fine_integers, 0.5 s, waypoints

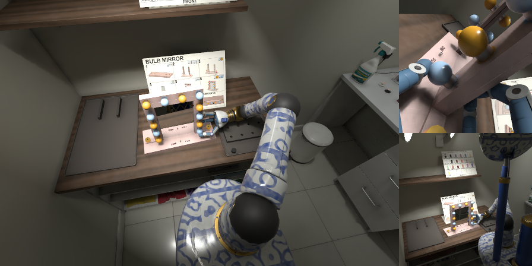R 530 55 71, -7 99 -12, 96 10 24, 41, tips 0 -55 146, 4 15 138, -8 12 140. Base. Head -10 55. Camera 11 139 756, 56 -10 -82, -17 -99 0
53022,5520,7085,-10969,-15207,-12689,4058,0,-5506,14635,419,1484,13845,-791,1204,13998,0,0,0,-1708,9640

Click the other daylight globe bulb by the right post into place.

52791,5357,6885,-11080,-15079,-12428,2561,0,-1278,13474,-102,-608,13074,706,-1373,12142,7,-4,-1,-1693,9641
